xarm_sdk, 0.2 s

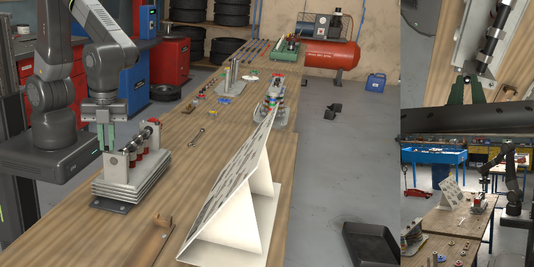R 384 -212 982, 0 0 -100, 92 38 0, 12. Base. Camera 840 -980 1400, -24 89 -40, 96 28 5
arm.set_servo_cartesian([383.5, -212.2, 982.4, 179.9, -0.1, 112.6])
arm.set_gripper_position(93)
base.move(0.0, 0.0, 0.0)

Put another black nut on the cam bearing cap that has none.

arm.set_servo_cartesian([383.7, -211.8, 982.0, 179.9, -0.1, 84.6])
arm.set_gripper_position(3)
base.move(0.1, 0.1, 0.0)
